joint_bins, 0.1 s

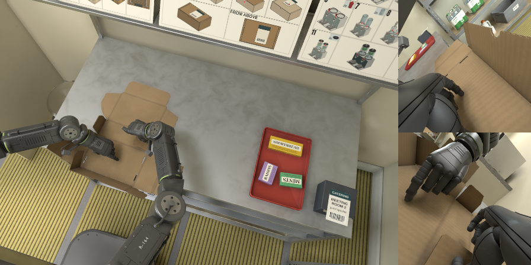R joints 61 20 -74 50 116 -53 -76, 603 -44 747, 4 22 -97, 14 96 23, 29, tips 14 11 90, 13 68 91, 5 37 62, -8 34 55, -18 33 50. L joints 61 30 -83 81 95 -53 -53, 497 34 733, 0 0 -100, 5 100 0, 47, tips 12 1 104, 12 -82 105, 6 -37 63, -8 -34 56, -18 -33 50. Torso joints 651. Base. Camera 248 -393 1829, 38 9 -92, 28 -96 2

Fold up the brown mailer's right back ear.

125 139 132 138 131 133 129 92 128 128 128 128 128 128 128 128 128 128 128 128 128 128 128 128 128 128 128 128 128 128 103 128 128 128 128 128 128 128 128 128 128 128 128 128 128 128 128 128 128 128
